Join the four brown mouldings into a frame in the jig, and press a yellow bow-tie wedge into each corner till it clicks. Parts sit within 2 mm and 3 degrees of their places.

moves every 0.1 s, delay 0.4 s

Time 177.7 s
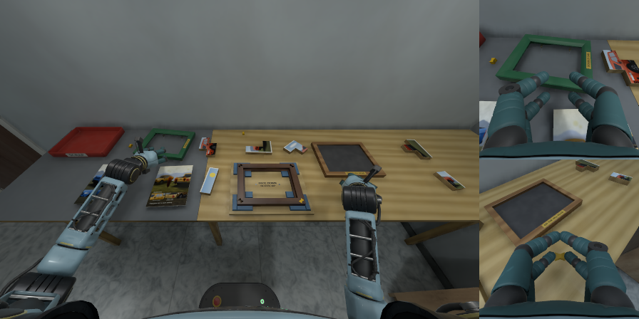C548 R608624331559556558570500429000t519495631i519508631m481516631r481487631e563620229 L409624373499551586600500501029t519522631i519477631m481477631r481523631e397604251 E500548

B528553500
B524547499
B521539499
B516531500
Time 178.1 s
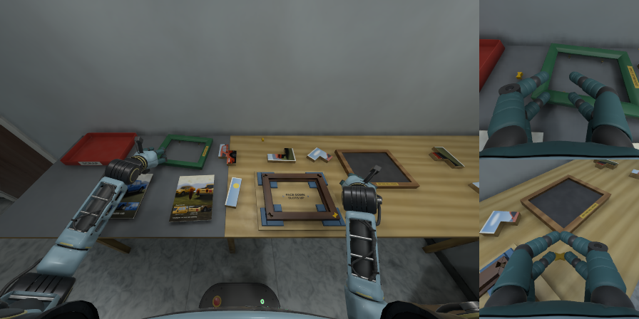C548 R608624331559556558570500429000t519495631i519508631m481516631r481487631e561620230 L410624373499551586600500501029t519522631i519477631m481477631r481523631e395604252 E500548

B512522500
B507513500
hold
hold
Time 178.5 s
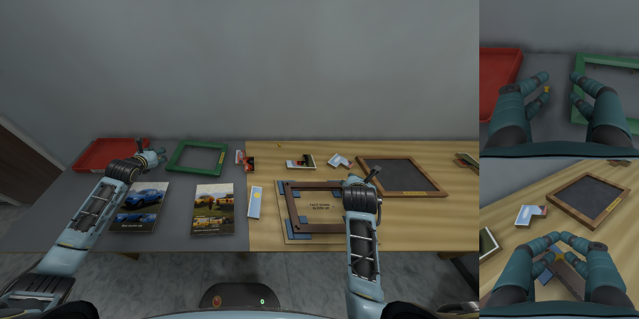C548 R609624331559556558570499429000t519495631i519508631m481516631r481487631e564620228 L410625373499551586600500501029t519522631i519477631m481477631r481523631e399604250 E500548

hold
hold
Ri500497498
L499500500
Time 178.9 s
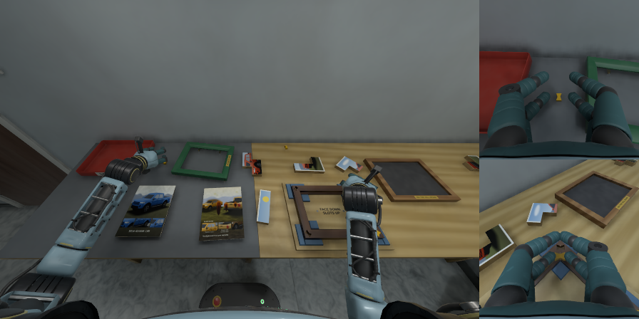C548 R609624331559556558570500429000t519495631i519508631m481516631r481487631e564620228 L410624373499551586600500501029t519522631i519477631m481477631r481523631e398604250 E500548

hold
Ri500497499
hold
hold
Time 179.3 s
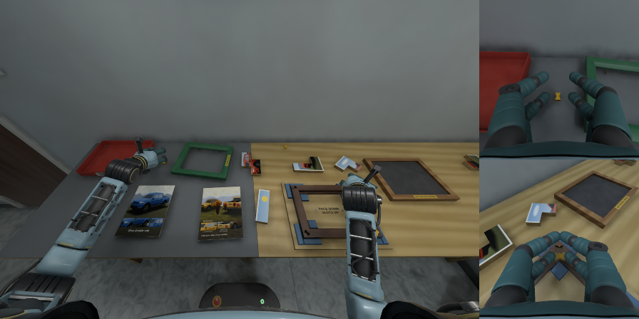C548 R608624331559556558570500429000t519495631i519508630m481516631r481487631e563620229 L410624373499551586600500501029t519522631i519477631m481477631r481523631e398604250 E500548

R502505501
R503509503
R504512504
R504511504
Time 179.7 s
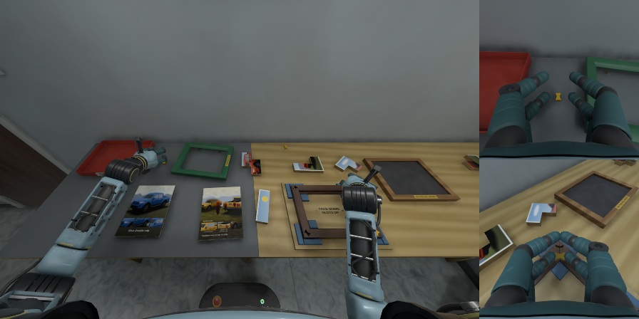C548 R608624331559556558570500429000t519495630i519508630m481516631r481487631e563620229 L410624373499551586600500501029t519522631i519477631m481477631r481523631e398604250 E500548

hold
R502503501
hold
hold
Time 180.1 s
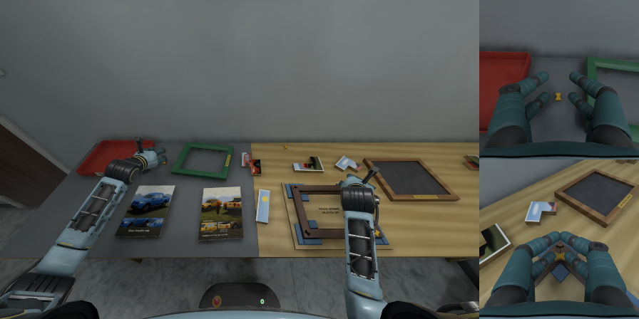C548 R609627332559556558570500429000t519495630i519508630m481516631r481487631e563620229 L410624373499551586600500501029t519522631i519477631m481477631r481523631e398604250 E500548

Ri500496498
hold
Ri500496499
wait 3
R504500502
R508501505
R511501508
R512502509
R509502507
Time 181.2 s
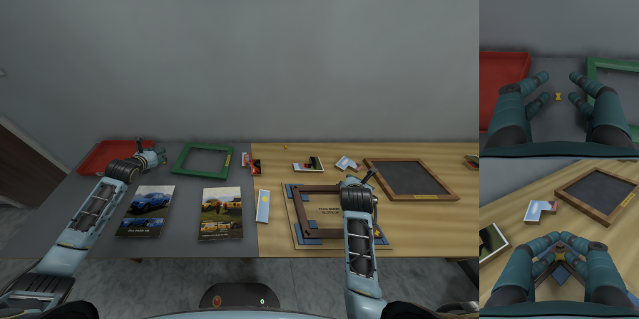C548 R610628333559556558570500429000t519495630i519508631m481516631r481487631e563620229 L410624373499551586600500501029t519522631i519477631m481477631r481523631e398604250 E500548

R505503504
R502503500
R501504499
R500504499
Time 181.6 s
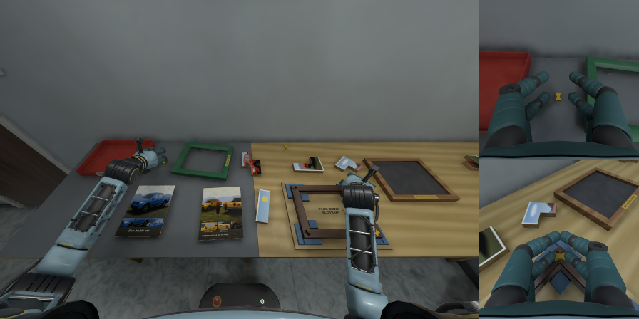C548 R613629336559556558570500429000t519495630i519508631m481516631r481487631e565620232 L410624373499551586600500501029t519522631i519477631m481477631r481523631e398604250 E500548

R500504499
R500503499
R500503499
hold
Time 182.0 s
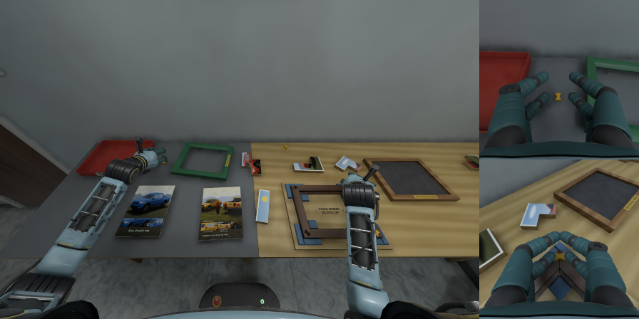C548 R614630337559556558570500429000t519495630i519508631m481516631r481487631e565620233 L410624373499551586600500501029t519522631i519477631m481477631r481523631e398604250 E500548

hold
hold
R501500499
Rt500498500i500501499m500497499r500503499
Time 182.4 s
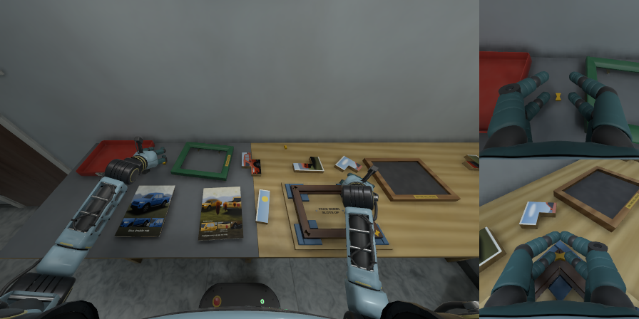C548 R614631337559556558570500429000t519495630i519508631m481516631r481486631e565620232 L410624373499551586600500501029t519522631i519477631m481477631r481523631e398604250 E500548

Rt500490500i500508500m500501499r500497499
Rt500485501i500512501m500504500r500494500
Ri500511501m500504500r500494500
Rt500493500r500495500
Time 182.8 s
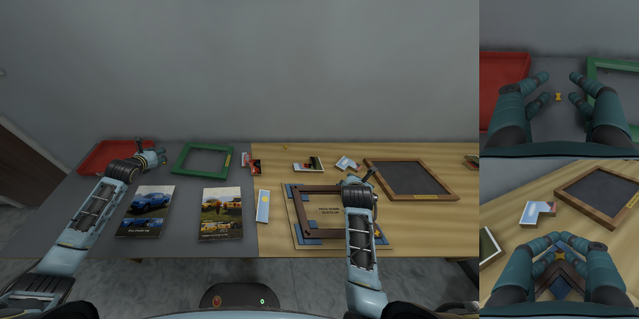C548 R614632337559556558570500429000t519495631i519508631m481516631r481486631e565620232 L410624373499551586600500501029t519522631i519477631m481477631r481523631e398604250 E500548

hold
Rr500499500
R500499499
R500497499
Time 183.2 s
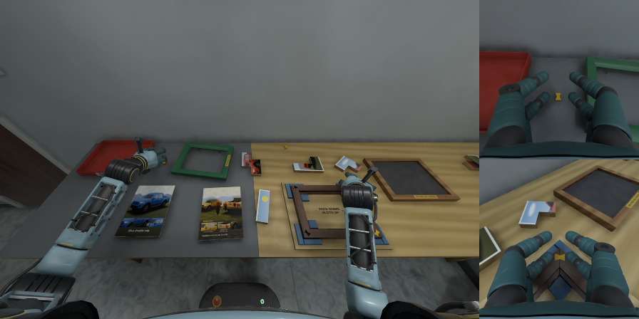C548 R614632337559556558570500429021t519481631i519518631m481519631r481481631e565620232 L410624373499551586600500501029t519522631i519477631m481477631r481523631e398604250 E500548

R500494499
hold
Re504500501
hold
hold
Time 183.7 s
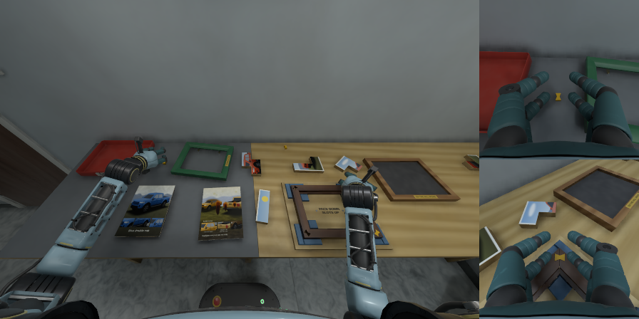C548 R614631337559556558570500429024t519480631i519520631m481520631r481480631e565620232 L410624373499551586600500501029t519522631i519477631m481477631r481523631e398604250 E500548

hold
R504500494
R507500490
R510500487
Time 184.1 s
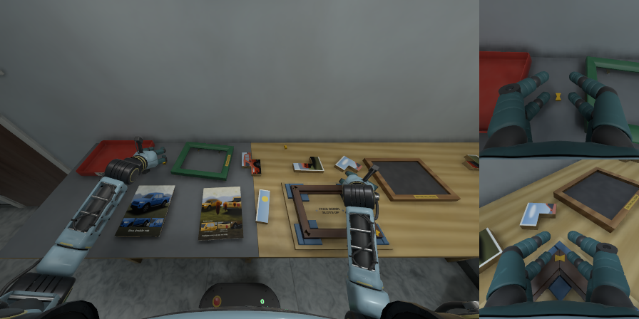C548 R614630337559556558570500429024t519480631i519520631m481520631r481480631e566620233 L410624373499551586600500501029t519522631i519477631m481477631r481523631e398604250 E500548

R509501488
R506503491
R504505495
R502506498
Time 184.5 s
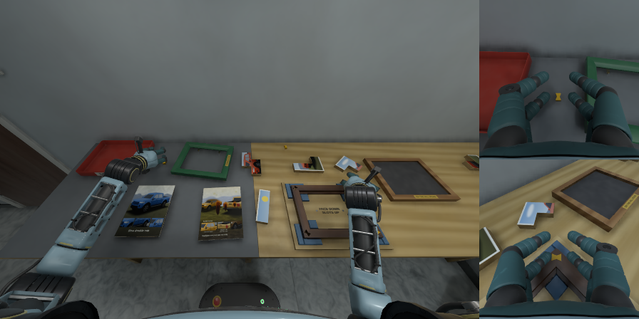C548 R615630335559556558570500429024t519480631i519520631m481520631r481480631e566620231 L410624373499551586600500501029t519522631i519477631m481477631r481523631e398604250 E500548

R501508499
R500508499
R500510499
R501511499
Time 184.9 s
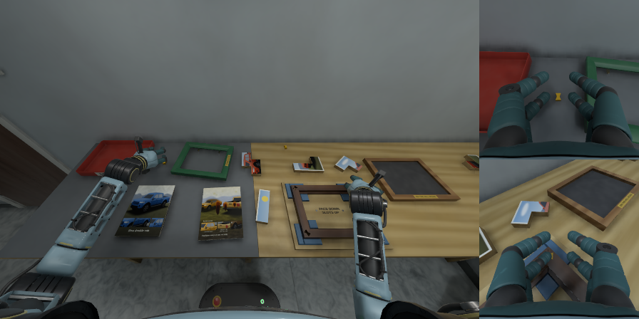C548 R617632332559556558570500429024t519480631i519520631m481520631r481480631e567619228 L410624373499551586600500501029t519522631i519477631m481477631r481523631e398604250 E500548

R501510499
hold
Rr500498501
Rr500498502
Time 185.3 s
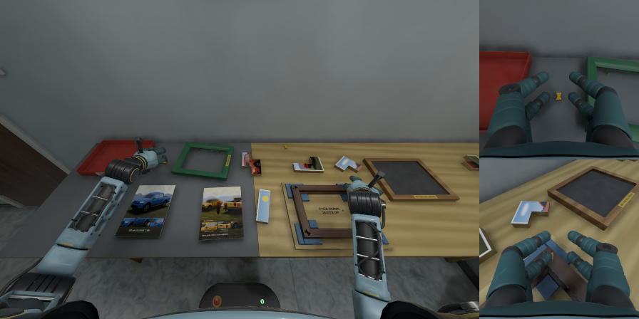C548 R618632333559555559570501429024t519480631i519520631m481520631r481481630e567619229 L410624373499551586600500501029t519522631i519477631m481477631r481523631e398604251 E500548

R501507499t500497500i500502500m500502500r500495502
R501498499r500494502
R499486501e506499504
R491475510499496500500r500494502
R481468521500492499500r500498500
R468476535501487500500r500501499
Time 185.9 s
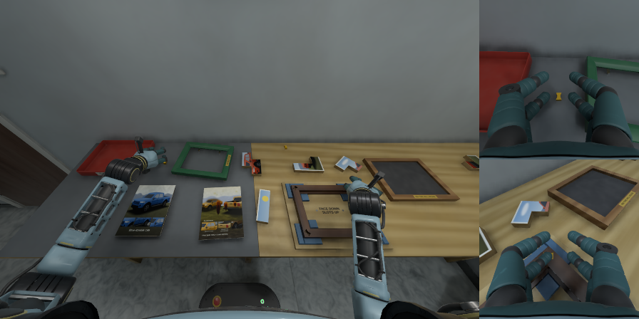C548 R618632333559555559570501429026t519479631i519521631m481521631r481481630e567619229 L410624373499551586600500501029t519522631i519477631m481477631r481523631e398604251 E500548

R459488546500483500500
R454498554501481500500e505498533
R452500556501480500500e505496535
R451501557501480500500e504494536
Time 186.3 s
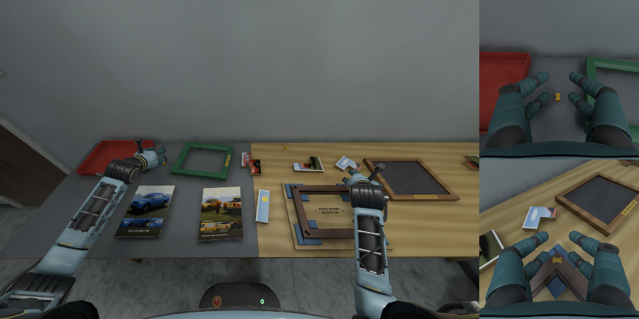C548 R613625337556556561574500432029t519477631i519522631m481522631r481475632e568619231 L410624373499551586600500501029t519522631i519477631m481477631r481523631e397604250 E500548

R451500556501479500500
R451500557502479500500
R451501556502479500500
R451501556502479500500
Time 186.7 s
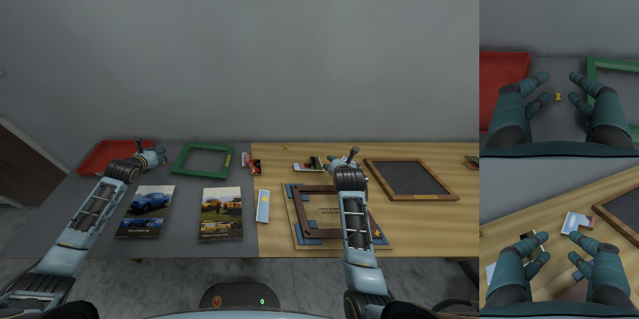C548 R598623356542555572586500450029t519477631i519522631m481522631r481477631e569619242 L410624373499551586600500501029t519522631i519477631m481477631r481523631e398604250 E500548

R453500555501480500500
R457500550501481501500
R462499544501484501500e499478538
R470500534501487501500
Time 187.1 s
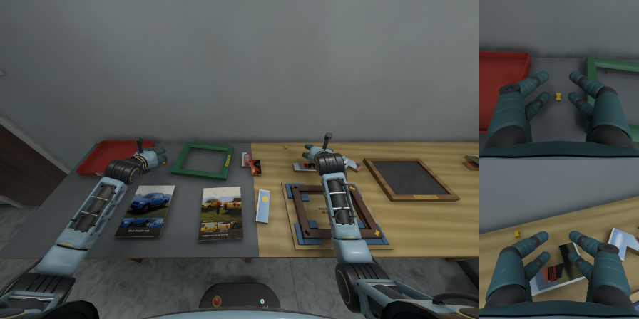C548 R581624376524554581596500471029t519477631i519522631m481522631r481477631e569616256 L410624373499551586600500501029t519522631i519477631m481477631r481523631e398604250 E500548

R479499525501490501500
R488500514
hold
hold
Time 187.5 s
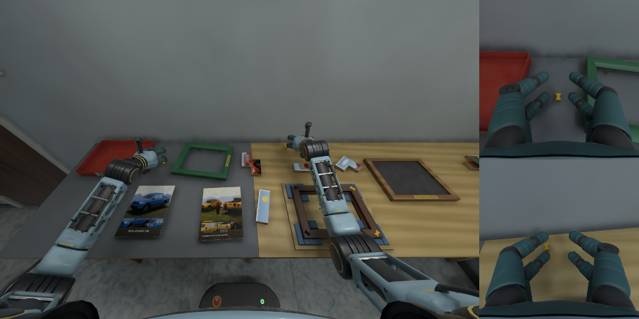C548 R565624394506554584600500493029t519477631i519522631m481522631r481477631e568607272 L410624373499551586600500501029t519522631i519477631m481477631r481523631e398604250 E500548

R500499499
hold
L500501500t500498499i500502499m500502499r500498499
L500511505t500495499i500507498m500507498r500493498
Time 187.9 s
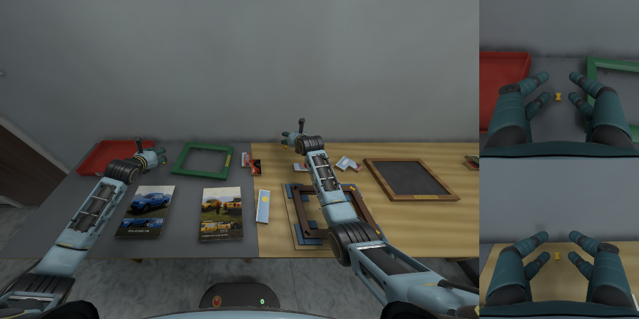C548 R561624398501553585600500498029t519477631i519522631m481522631r481477631e568605276 L410624373499551586600500501029t519522631i519477631m481477631r481523631e398604250 E500548

L500521510500499500500t500499500i500501500m500501500r500499500
L500529512t500497499i500505499m500505499r500495499
L500530511t500501501i500499501m500499501r500501501
L500528508
L500522505t500501501r500501501
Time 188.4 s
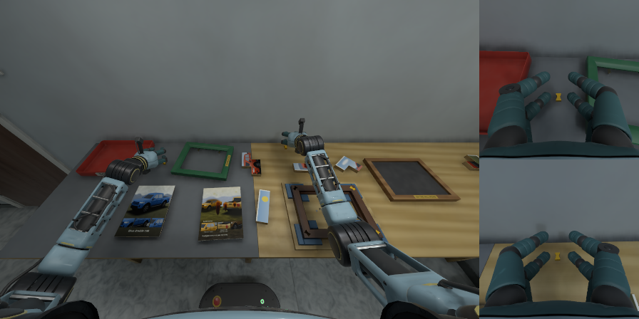C548 R561624398501553585600501499029t519477631i519522631m481522631r481477631e568605276 L409627374499551586600500502022t519519631i519481630m481481630r481519630e399605251 E500548

L501515502
hold
hold
Lt500494500i500505500m500505500r500494500
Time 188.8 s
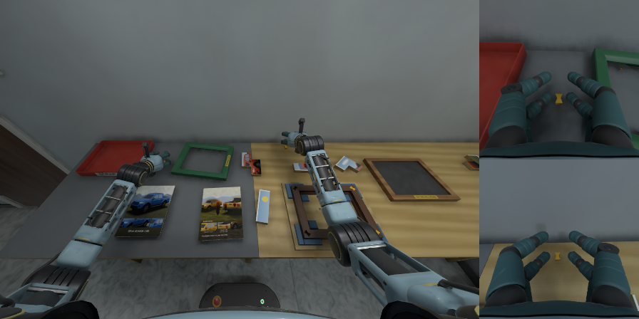C548 R561624398501553585600501499029t519477631i519522631m481522631r481477631e568605276 L409636378498551586600500502023t519520631i519481631m481481631r481520631e402606253 E500548

hold
Lt500494500i500505500m500506500
Lt500494500i500506500m500506500r500494500
Lt500494500i500505500m500506500r500494500
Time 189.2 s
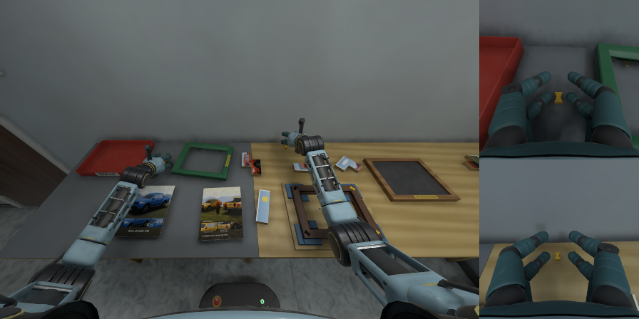C548 R561624398501553585600501499029t519477631i519522631m481522631r481477631e568605276 L409639378498551586600500502023t519520632i519480631m481480631r481520631e404607254 E500548

Lt500494500i500505500m500506500r500494500
Lt500494500i500506500m500506500r500494500
Lt500495500i500505500m500501500r500499500
Li500506500m500500499
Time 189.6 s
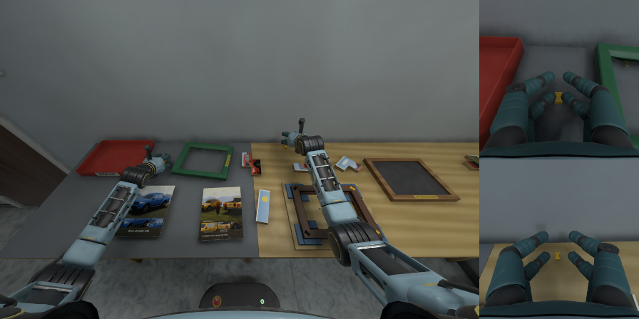C548 R561624398501553585600501499029t519477631i519522631m481522631r481477631e568605276 L409639378498551586600500502010t519512632i519487631m481487631r481513631e404607254 E500548

Lt500497498i500503498m500506497r500494497
Lt500494497i500508496m500512495r500488495
Lt500497498i500504497m500508497r500492497
hold
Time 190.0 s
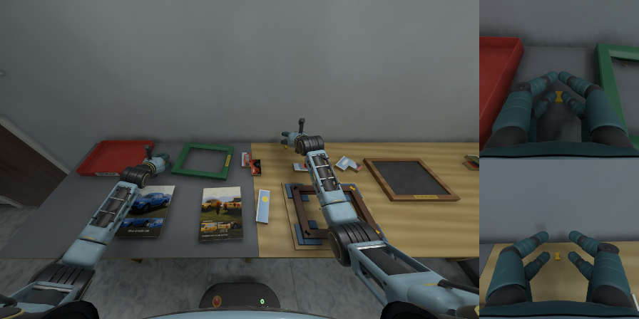C548 R561624398501553585600501499029t519477631i519522631m481522631r481477631e568605276 L409639378498551586600500502000t519506632i519492632m481489632r481511632e404607254 E500548

hold
hold
hold
L501499498
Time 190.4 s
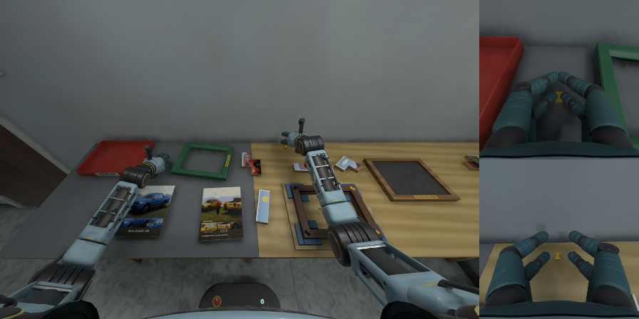C548 R561624398501553585600501499029t519477631i519522631m481522631r481477631e568605276 L409639378498551586600500502000t519505631i519492631m481490631r481510632e404607254 E500548

hold
hold
L501499499
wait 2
L501488499
L501476499
L505461499500501500500e489492504
L513455499500503500500t500498499i500503499e488490506
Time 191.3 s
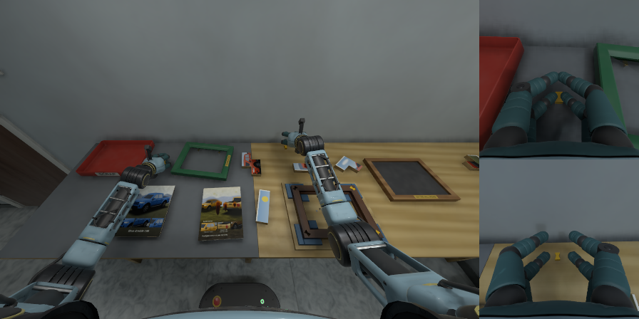C548 R561624398501553585600501499029t519477631i519522631m481522631r481477631e568605276 L410639378498551586600500502000t519505631i519492631m481490631r481510632e404607254 E500548

L532463500500509500500
L552478500500514500500
L567492500500518500500i500503498
L573497500500520500500
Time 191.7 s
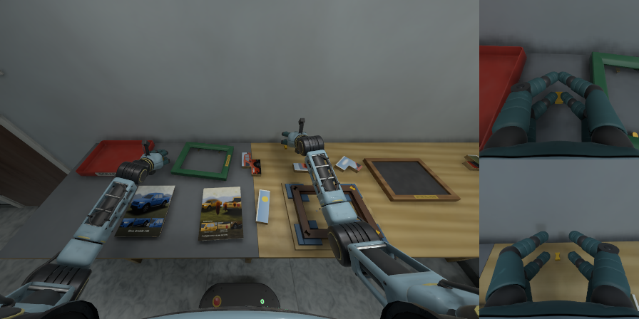C548 R561624398501553585600501499029t519477631i519522631m481522631r481477631e568605276 L411629378499551586600500501000t519505631i519492631m481490631r481510632e401605255 E500548

L574500499500520500500e511500517
L574500499500521500500e512499519
L573501500501520500500e514498521
L571501500500520499500
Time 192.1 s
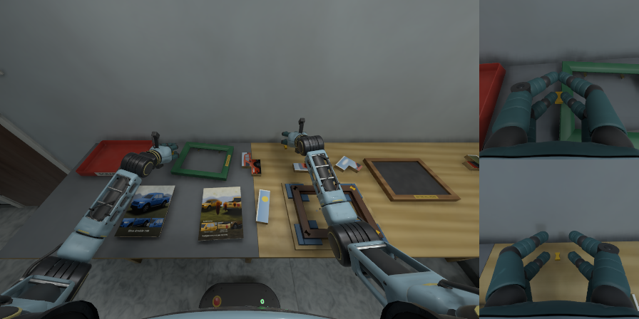C548 R561624398501553585600501499029t519477631i519522631m481522631r481477631e568605276 L428623378512551585599500486000t519505631i519492631m481490631r481510632e402605257 E500548

L565501500500518499500
L557500499500516499500
L545500499500513500500
L533500499500510500500
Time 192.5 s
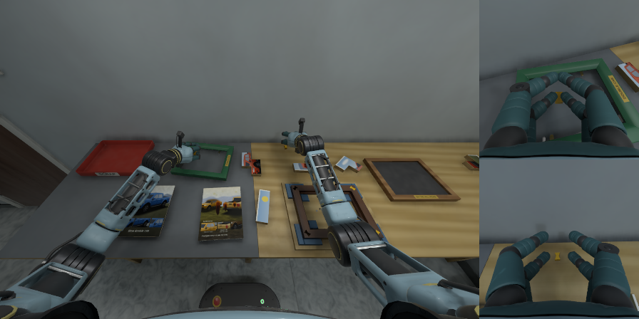C548 R561624398501553585600501498029t519477631i519522631m481522631r481477631e568605276 L456624378533551579592501461000t519505631i519492630m481490631r481510632e407605265 E500548

L520499499
hold
hold
hold
